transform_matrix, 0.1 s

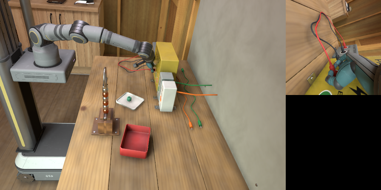R 656 -61 48, 45 2 -89, -3 100 0, 2, tips 18 29 89, 15 48 92, 5 38 52. Base. Camera 487 -1123 644, 9 81 -58, 100 -6 8
matrix: -0.892 -0.034 0.451 0.656 -0.030 0.999 0.015 -0.061 -0.452 0.000 -0.892 0.048; gripper: 0.002; thumb: 0.018 0.029 0.089; index: 0.015 0.048 0.092; middle: 0.005 0.038 0.052
base: 0.000 0.000 0.000

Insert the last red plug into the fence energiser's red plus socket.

matrix: -0.892 -0.029 0.451 0.653 -0.025 1.000 0.015 -0.060 -0.451 0.002 -0.892 0.049; gripper: 0.000; thumb: 0.018 0.030 0.089; index: 0.016 0.046 0.091
